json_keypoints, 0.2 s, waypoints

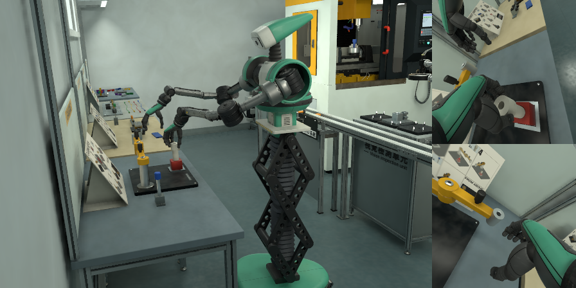R 588 -378 226, 0 -1 -100, 100 -2 0, 70, tips 15 4 124, 21 89 125, 4 90 125, -12 90 122, -28 91 109. L 489 -216 154, 2 0 -100, -57 82 -1, 35, tips 15 -22 124, 21 -71 125, 4 -72 126, -12 -65 122, -28 -66 109. Base. Camera 673 1885 717, -18 -95 -26, -98 20 -5
{"right": {"points": [588.5, -377.8, 345.6, 542.8, -377.5, 225.7, 633.2, -379.4, 225.4], "thumb": [14.9, 4.3, 124.4], "index": [20.7, 89.5, 125.4], "middle": [3.6, 89.8, 125.3], "ring": [-12.2, 90.1, 121.7], "little": [-27.7, 91.2, 108.5]}, "left": {"points": [486.5, -215.2, 273.7, 473.4, -193.0, 153.3, 504.6, -238.0, 154.1], "thumb": [14.8, -22.1, 124.0], "index": [20.7, -71.2, 125.3], "middle": [4.1, -72.5, 125.6], "ring": [-12.4, -64.7, 121.7], "little": [-27.9, -66.5, 109.1]}, "base": [0.0, 0.0, 0.000]}

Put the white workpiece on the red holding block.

{"right": {"points": [588.5, -377.5, 345.9, 543.1, -377.3, 226.0, 633.1, -379.0, 225.8], "thumb": [14.8, 4.1, 124.4], "index": [20.6, 90.8, 125.3], "middle": [3.7, 89.7, 125.2], "ring": [-13.1, 90.4, 121.6], "little": [-27.6, 91.4, 108.5]}, "left": {"points": [489.4, -216.8, 261.8, 477.8, -199.5, 142.0, 500.7, -232.2, 141.7], "thumb": [17.6, -55.5, 112.8], "index": [19.9, -49.7, 119.1], "middle": [4.8, -57.6, 120.7], "little": [-27.9, -66.3, 109.1]}, "base": [-0.1, -0.2, 0.000]}
